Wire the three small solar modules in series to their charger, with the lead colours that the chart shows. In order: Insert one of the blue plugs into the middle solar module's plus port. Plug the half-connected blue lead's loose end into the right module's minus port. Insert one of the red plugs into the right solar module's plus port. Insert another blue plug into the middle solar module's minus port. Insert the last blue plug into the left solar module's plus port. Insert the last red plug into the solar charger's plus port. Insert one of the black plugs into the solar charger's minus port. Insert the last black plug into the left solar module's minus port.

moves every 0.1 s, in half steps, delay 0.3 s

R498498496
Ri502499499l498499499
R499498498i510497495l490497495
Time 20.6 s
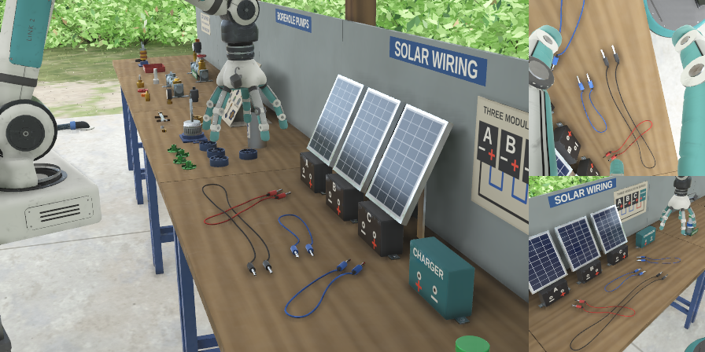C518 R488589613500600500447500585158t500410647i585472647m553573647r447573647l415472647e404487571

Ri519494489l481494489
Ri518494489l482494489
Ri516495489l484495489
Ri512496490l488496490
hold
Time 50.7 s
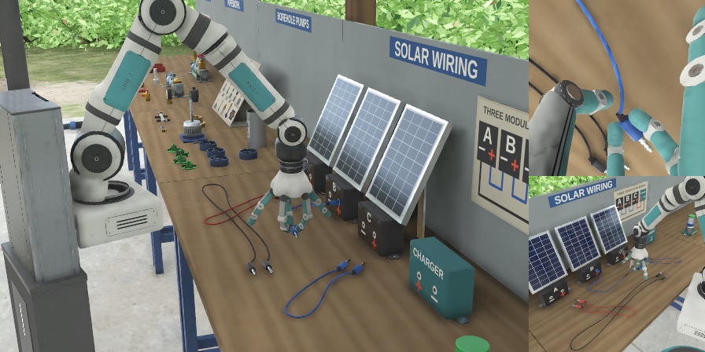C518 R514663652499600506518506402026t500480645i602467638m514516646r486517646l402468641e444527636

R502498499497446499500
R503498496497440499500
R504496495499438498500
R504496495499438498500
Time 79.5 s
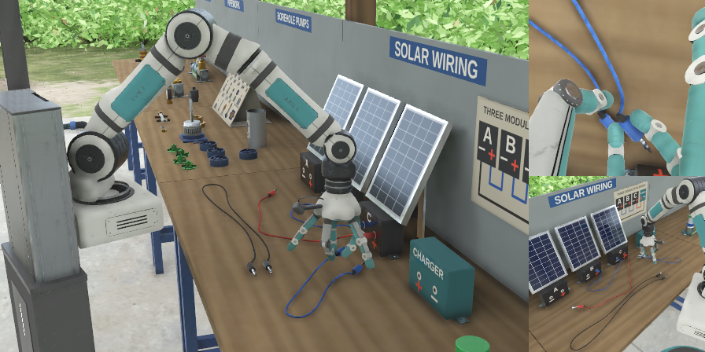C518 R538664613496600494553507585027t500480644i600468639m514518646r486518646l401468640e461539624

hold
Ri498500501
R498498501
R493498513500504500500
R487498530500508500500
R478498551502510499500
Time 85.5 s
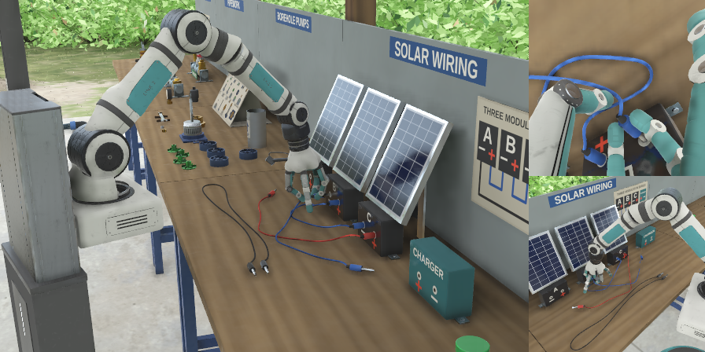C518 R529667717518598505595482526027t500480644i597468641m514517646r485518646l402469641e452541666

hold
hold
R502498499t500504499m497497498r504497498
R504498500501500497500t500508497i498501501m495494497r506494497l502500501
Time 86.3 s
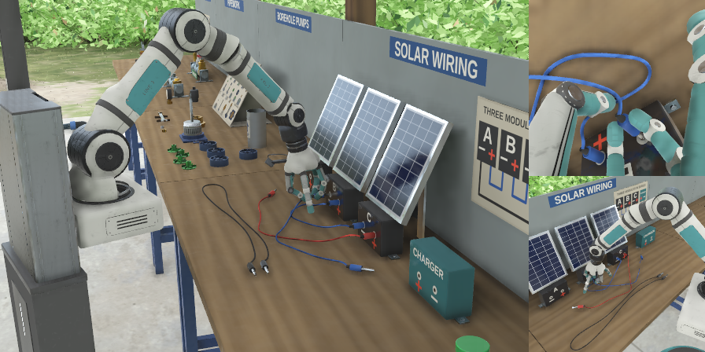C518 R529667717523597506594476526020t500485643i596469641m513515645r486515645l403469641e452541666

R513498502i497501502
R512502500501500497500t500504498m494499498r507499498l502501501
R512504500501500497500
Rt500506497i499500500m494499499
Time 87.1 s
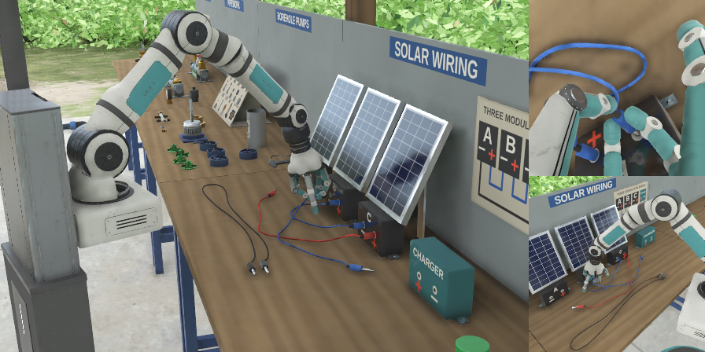C518 R532668718525597507593474526014t500486643i589471645m512509643r487509642l411471645e453542666

Rm493498498r507499498
Rt500507497
Rt500509495i501500500m492496496r509496497l499500500
R502498499502500492500t500517489i502500499m488490491r513491492
R501500497505500484500t500519487i501500500m486489489r514489490
R500500496506500481500r514489490l501500500
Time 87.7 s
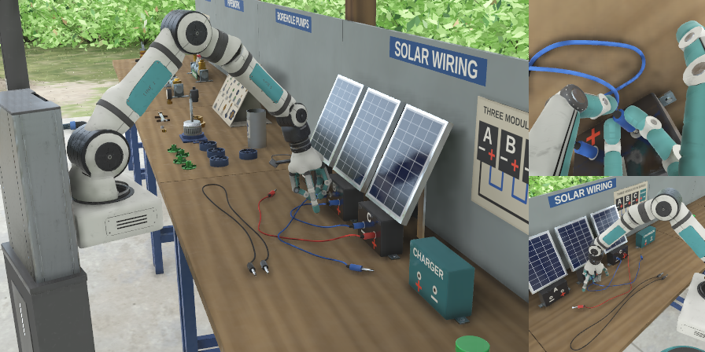C518 R533667718526596507593473526014t500487644i589471645m512509644r487509643l411471645e453542666

R499498498505500484500i499500500
R503500501504500486500
R507500501503500489500i499500500
R513498502m487490491
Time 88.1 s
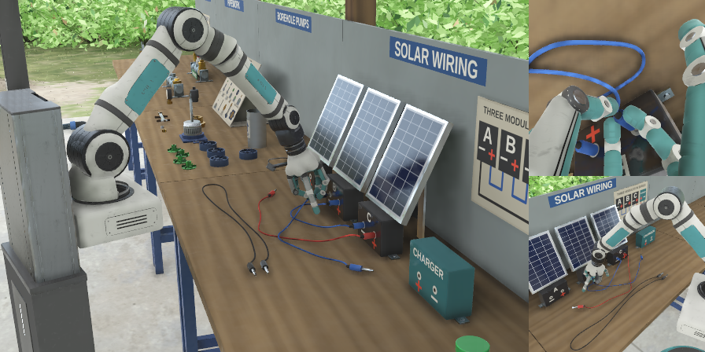C518 R533667717535593509590464525010t500489642i591471645m512508643r488508643l410471645e451540666

R518498504
R523498505
R528498505
R531498506r514492491
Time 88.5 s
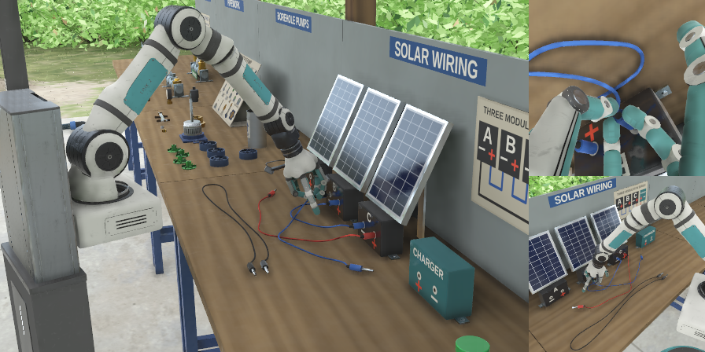C518 R533667718540591510588459524010t500489642i589471645m511507642r487507643l411471645e450540666

R534498509
R535498510
R537496509
R525500504
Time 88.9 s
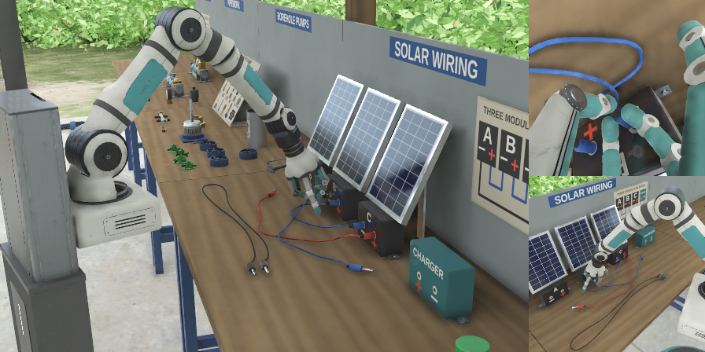C518 R534667718539592510588460525010t500485643i589471645m511504642r488504642l411471645e451541666

R523500505
hold
hold
hold
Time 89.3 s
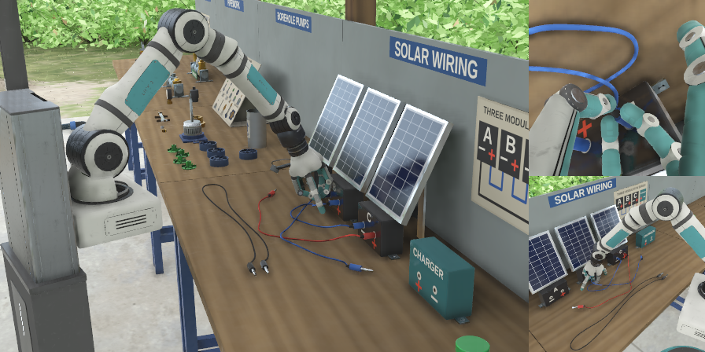C518 R537667719539591510588459524010t500485644i589471645m512502641r488503641l411471645e452542667

Rt500523485m487499496r512499496
R511500503t500522485m489498496r510498496
R505500502t500515490i506498497m492503499r506503499l494498497
R495500498t500500498i516495491m499513505r499512505l487496493
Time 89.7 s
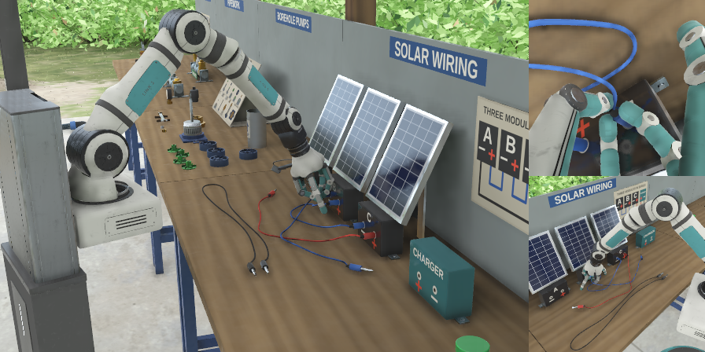C518 R538667719540591510588459524010t500484645i589471645m512499638r489500638l411471645e453542667

R484500495502500499500t500489502i518494489m505520508r494520508l482494489
R477498492t500487502i517494488m506521508r493521508
R477496492t500486503i511496491m506520506r494520506l489496491
R480494493t500495501m502510503r498511503l492497493
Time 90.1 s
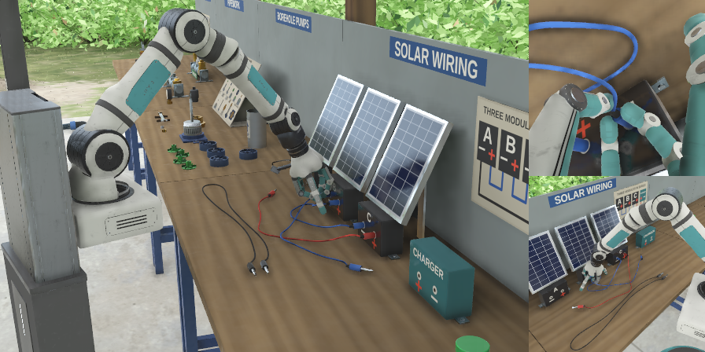C518 R537668719541591511587458524012t500484644i599468640m513504640r488504640l403469641e452541666

R480492493m499503500r500503500
R479486491t500499500i501500499m499500499
R470476487498502508500l499500499
R460468481494506519500t500497500
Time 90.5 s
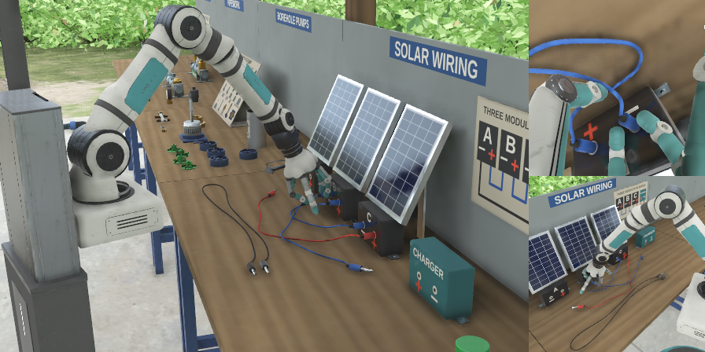C518 R533667718541591511587458524044t500471647i612463630m518525648r482525647l389464631e450539666

R454460461493510529500m501501500r499501500
R456458437495516532500
R473464414496520530500t500499500m501502500r499502500
R494476401497524524500r499501500
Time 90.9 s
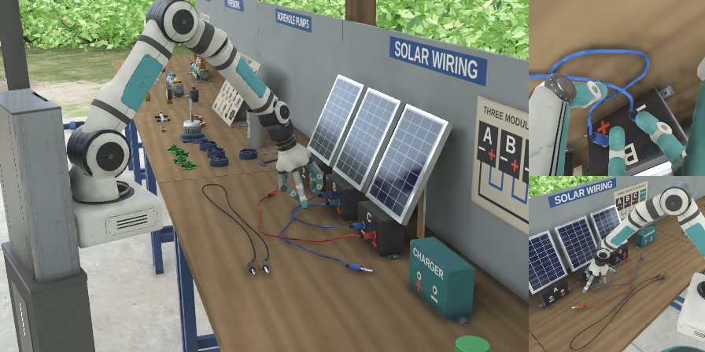C518 R525662715533594508591466522044t500469647i612463629m517524646r483524646l388463629e446535663

R514486397498526517500m501501500
R526494394498524513500
R531498394499524510500
R532498396499524507500
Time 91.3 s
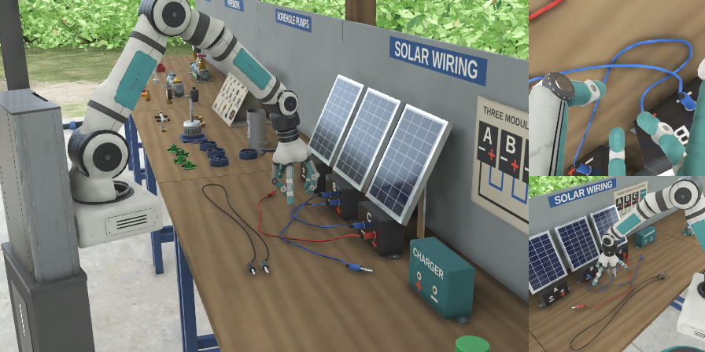C518 R521656697515599502598485508047t500468647i613463629m518526646r482526646l387463629e443530655

R530496397499524507500
R530496397500524509500
R533498398500524509500
R531498399501524506500
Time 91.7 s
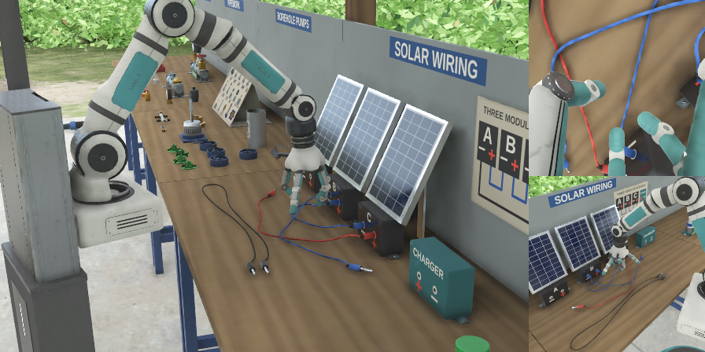C518 R527655675508600500599492491047t500468647i613463629m519526647r481526647l387463629e446530647

R531498399501524506500
R530498397502524508500
R533498398502524508500
R531496399501524506500
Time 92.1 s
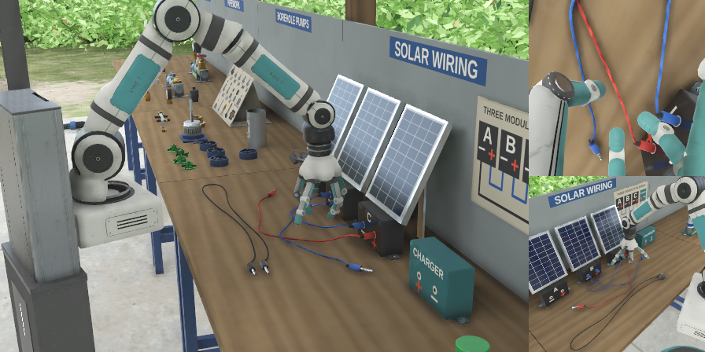C518 R534655653502600500596498473047t500468647i613463629m519526647r481526647l387463629e451531639

R527498408501520506500
R523498421501518506500
R517498443502514504500
R511498462501510502500
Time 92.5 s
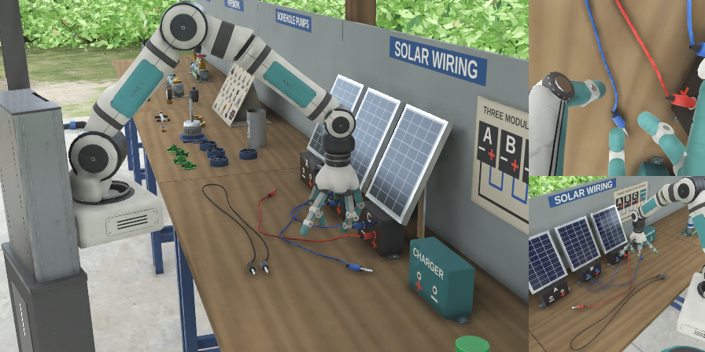C518 R541655632497600502590504457047t500468647i613463629m519526647r481526647l387463629e457535631

R504498482
R500498496
hold
hold
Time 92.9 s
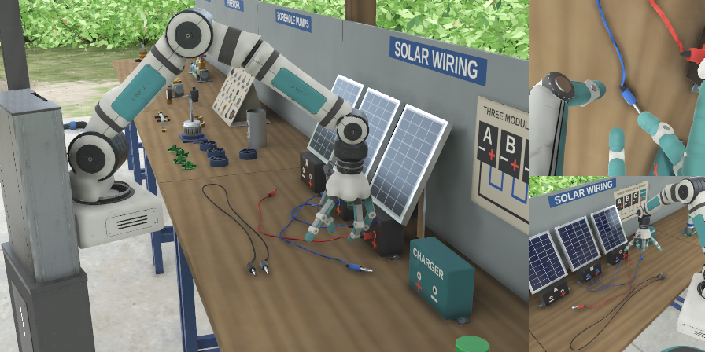C518 R544655620494600504586507449047t500468647i613463629m519526647r481526647l387463629e461538625

hold
hold
R496498502
hold
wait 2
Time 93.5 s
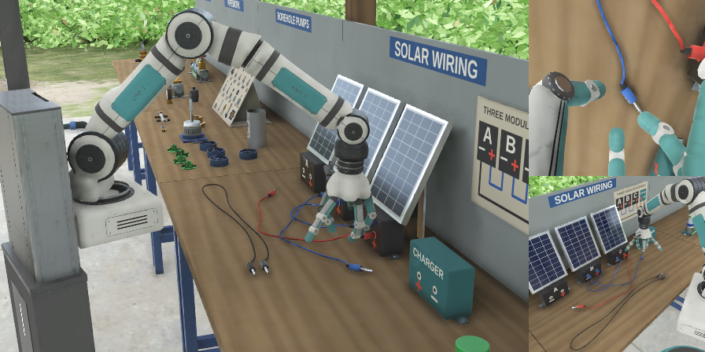C518 R544655620494600504586507449047t500468647i613463629m519526647r481526647l387463629e461539625

R498510501
R496524502
R496544502500502500500
R496558502t500501500m499499500r501499500
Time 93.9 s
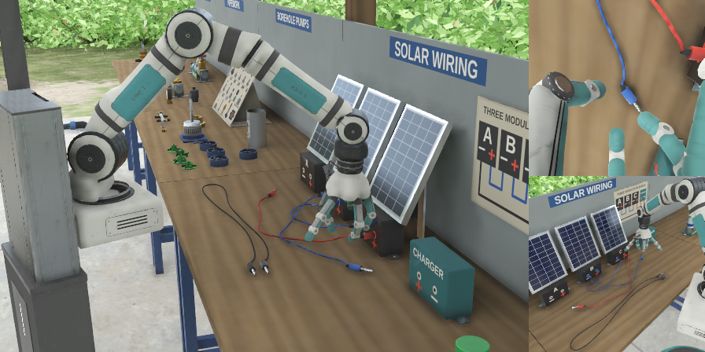C518 R544655621494600504586507449047t500468647i613463629m519526647r481526647l387463629e461539625

R496564502500502500500t500504499i499500501m498498499r502498499l501500501
R496560502t500502500i500500499m499499500r501499500l499500500
R496546500500502500500t500501500i500500499
R496532500t500503499i499500501m498498499r502498499l502501502
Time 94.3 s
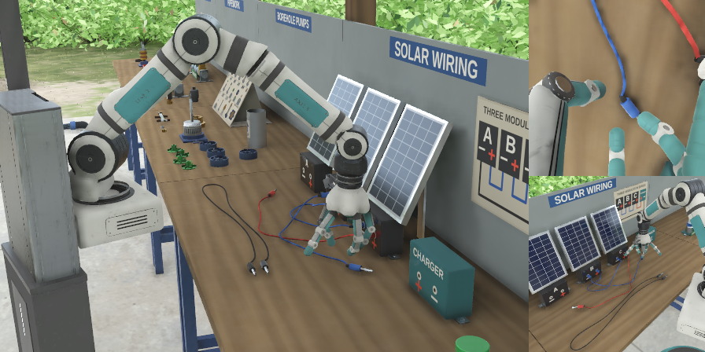C518 R544664621494600504585507448047t500468647i613463629m519526646r481526647l387463629e465542625

R497516499t500501500i501500499m500499500r500499500l501500500
Rt500504500m498497500r502497500
R498502501t500504501m498497501r502497501
hold
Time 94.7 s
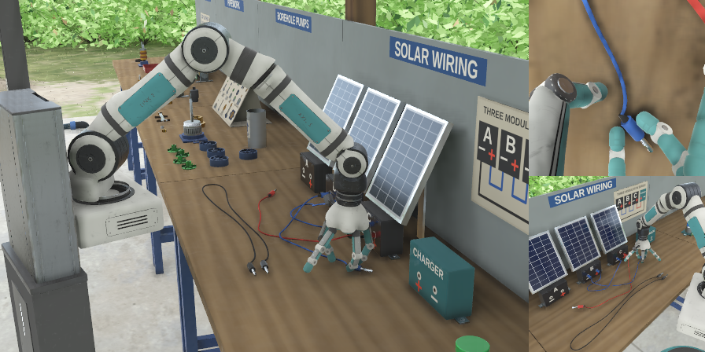C518 R544675621493600504584508447042t500472646i613463629m517524646r483524646l388464630e469546624

Rt500505500m498497500r503497500l499500500
R497504499500500500500t500503500m497496500r503496500
Rt500503498i503499497m499498499r502498499
R496502500t500506497i501499499m497496498r503496498l505502504
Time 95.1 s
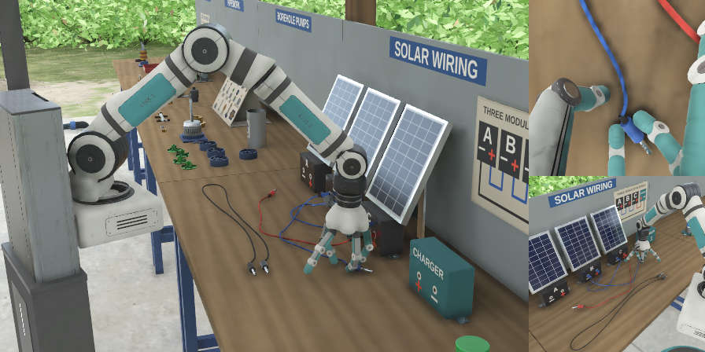C518 R544675621494600504584507447035t500476647i609465632m515521647r485521647l388463629e470547624

Rt500509496i498501502m495494497r505494497l506502505
R496500500t500503499i495502504m498498499r502498499l506502505
R497496499l506502505
R495490498m498500500l506502505
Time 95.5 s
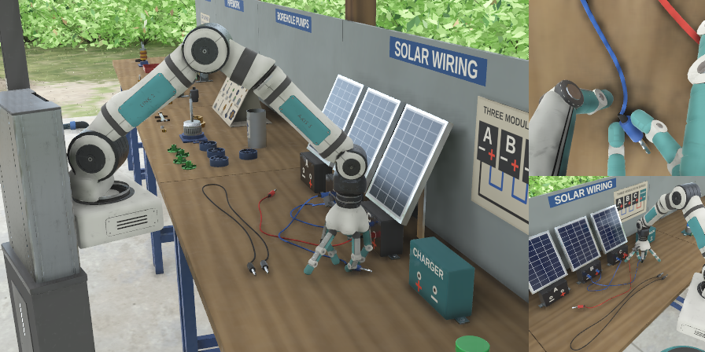C518 R544675621494600504585507447027t500481645i609465633m514518646r486518646l389464631e470547624

R495484498t500499501i496501503l506502505
R489476497i496501503l506502504
R486466496i496501503
R484458495i498500501
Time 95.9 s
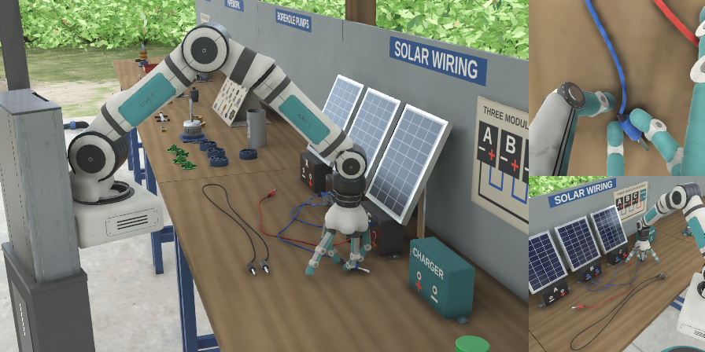C518 R543674621494600504584507447024t500483644i605466636m514517645r486516645l396466637e469547624

R484456495l502500501
R486462496i499500500
R487474498i498501501
R493484499i497501502
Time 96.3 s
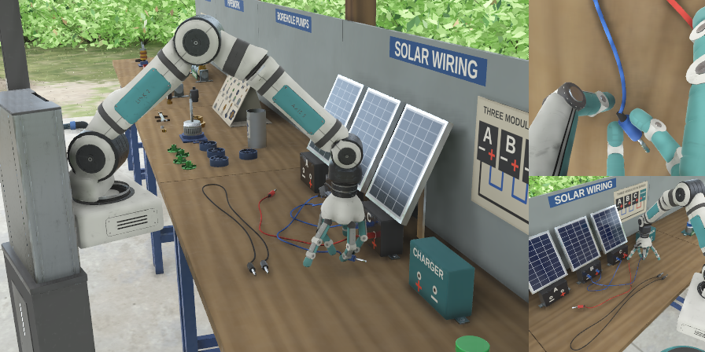C518 R541667621494600504584507447024t500483645i601467639m514516646r486516645l401468640e465542624

hold
hold
hold
hold
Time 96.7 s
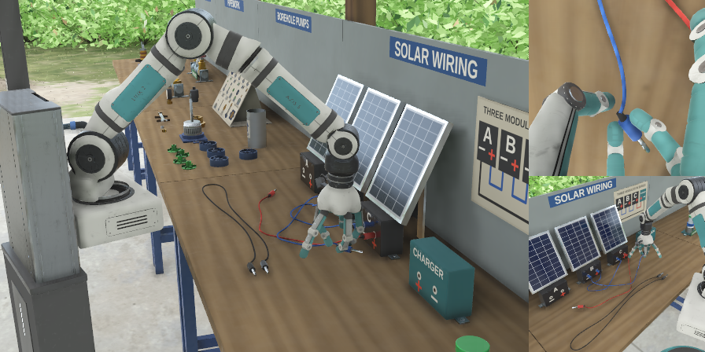C518 R539663620494600504584507447024t500483645i599468640m514516646r486516645l402468640e462539624

R493498513500498500500
R487498530500494500500
R479498553499490498500
R472498570499488498500
R468498586499484498500
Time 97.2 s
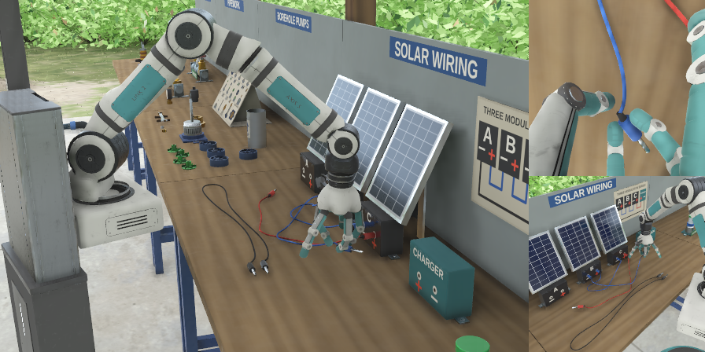C518 R539663621494600504585507447024t500483645i598468641m514516646r486516645l402468640e461539625

R464498597501482497500
R462498601502480499500
R462498601500480500500
R462498601500480500500
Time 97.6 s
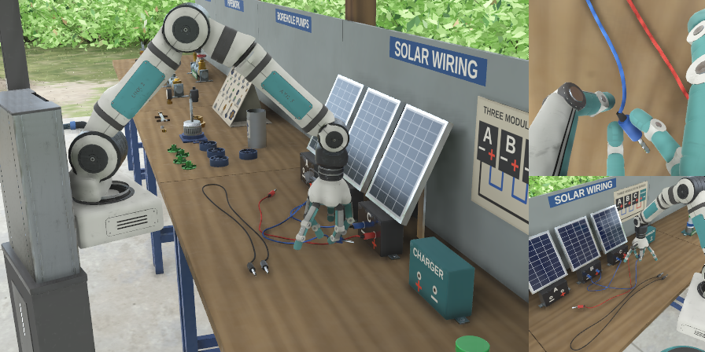C518 R535663633494600502588506454024t500483645i598468641m514516646r486516645l402468640e458536631

R463498603501482497500
R464500600501482497500
R464498600502480499500
R464498600502480499500
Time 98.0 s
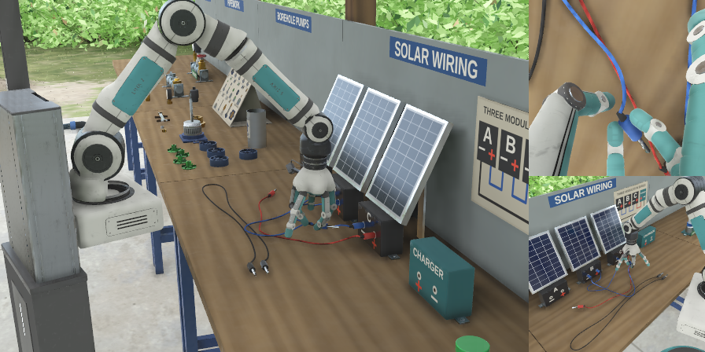C518 R526663657495600501595505469024t500483645i598468641m514516646r486516645l402468641e454533640

R464498600502482499500
R464498600502482499500
R464498600502480499500
R465498599500480500500
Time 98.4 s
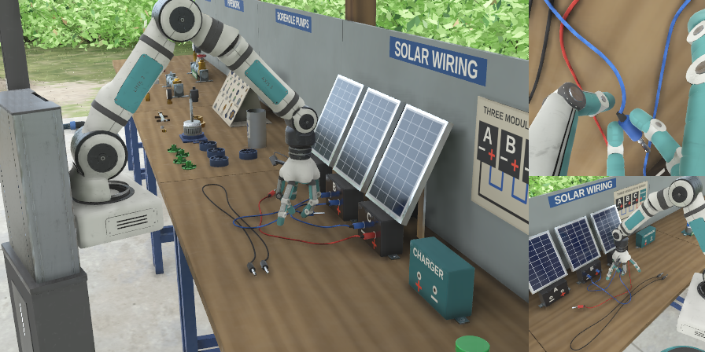C518 R518663679497600500598503483024t500483645i598468641m514516646r486516645l402468641e450533649

R465500599500480500500
R466498601501480497500
R464498600502482499500
R465498599502482499500
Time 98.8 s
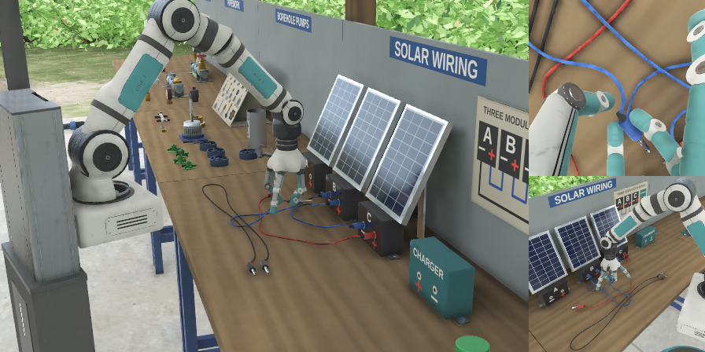C518 R511663701497600500600503497024t500483645i598468641m514516646r486516645l402468641e447534658

R467500598502482499500
R470500594504482498500
R471500589502482499500
R477502583502484499500
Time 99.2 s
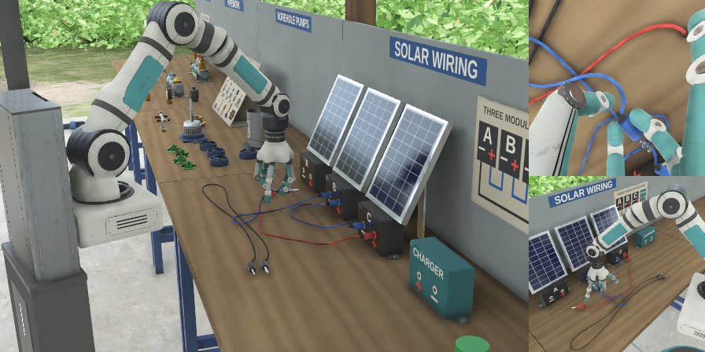C518 R504663723498600499599502511024t500483645i598468641m514516646r486516645l402468641e445538668

R483506578502488499500
R492510568502490499500r503499500
R499514560502492499500
R503514546t500501500
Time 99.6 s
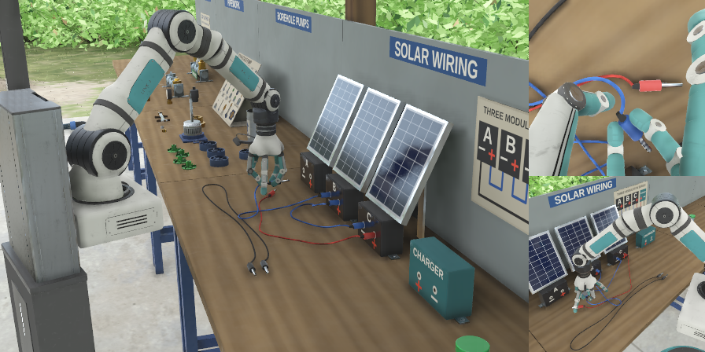C518 R498663743499600499597501524024t500483645i598468641m514516646r486516645l402468641e444543678

R506510531502498499500
R503504514
hold
hold
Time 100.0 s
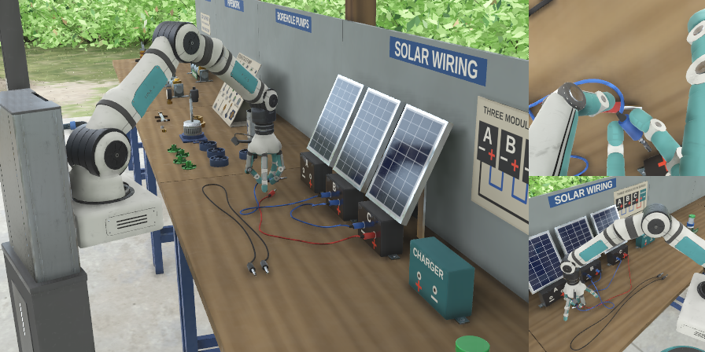C518 R497667756500600500596500529024t500483645i598468641m514516646r486516646l402468641e445551686

hold
hold
hold
R500498496
R502496495
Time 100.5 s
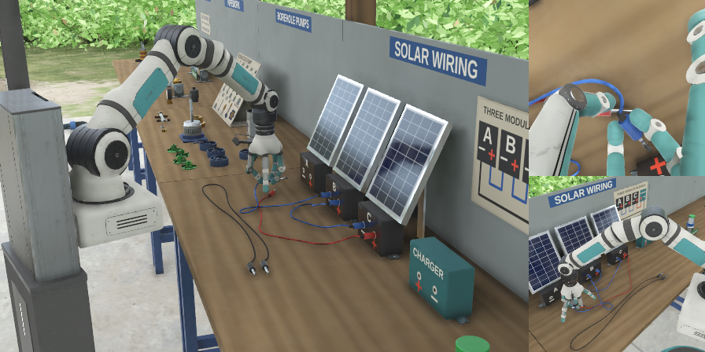C518 R498667758500600500596500529023t500484645i598468641m514516646r486516646l402468641e445553687

hold
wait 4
R511498496
R526496493
R543496495
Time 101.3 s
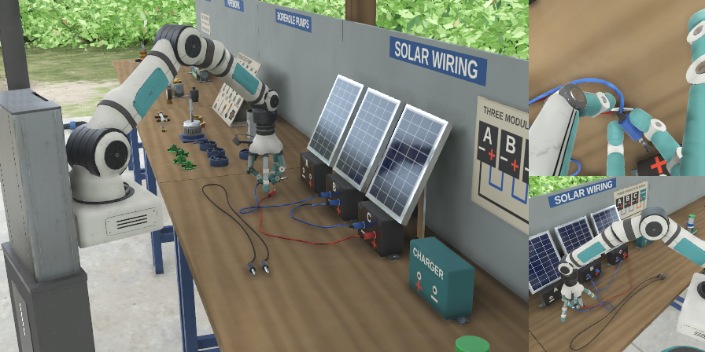C518 R498667758500600500596500529023t500484645i598468641m514516646r486516646l402468641e445553687

R554496498500502500500
R553496501
R545496503
R534498504500500500500
